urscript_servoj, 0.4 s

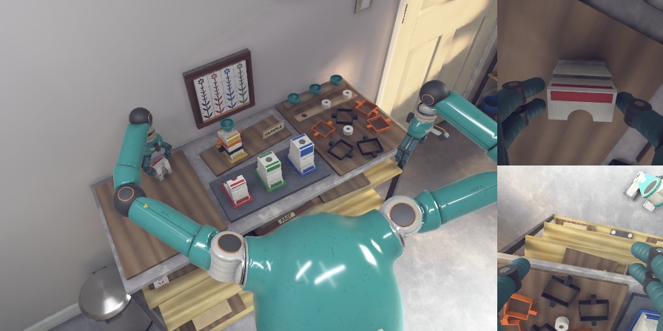R joints 138 119 -83 121 116 -108 -87, 342 -407 182, 1 0 -100, -53 85 -1, 99, tips 0 -59 145, 12 57 147, -12 57 147. L joints 105 79 -66 68 -85 98 -37, 591 434 76, 0 0 -100, 63 -78 0, 68, tips 0 43 145, 12 -42 147, -12 -42 147. Torso joints 376. Base. Camera -364 192 1117, 64 -6 -77, -19 -98 -8
servoj([2.4034, 2.0702, -1.4415, 2.1171, 2.0167, -1.8817, -1.5157]) # right
rq_move(55) # right
set_thumb([0.000, -0.059, 0.145]) # right
set_index([0.012, 0.057, 0.147]) # right
set_middle([-0.012, 0.057, 0.147]) # right
servoj([1.8399, 1.3810, -1.1592, 1.1869, -1.4849, 1.7032, -0.6386]) # left
rq_move(117) # left
set_thumb([0.000, 0.043, 0.145]) # left
set_index([0.012, -0.042, 0.147]) # left
set_middle([-0.012, -0.042, 0.147]) # left
set_torso([0.376])
set_base([0.000, 0.000, 0.0000])

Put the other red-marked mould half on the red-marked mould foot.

rq_move(147) # left
set_thumb([0.000, 0.035, 0.145]) # left
set_index([0.012, -0.034, 0.147]) # left
set_middle([-0.012, -0.034, 0.147]) # left
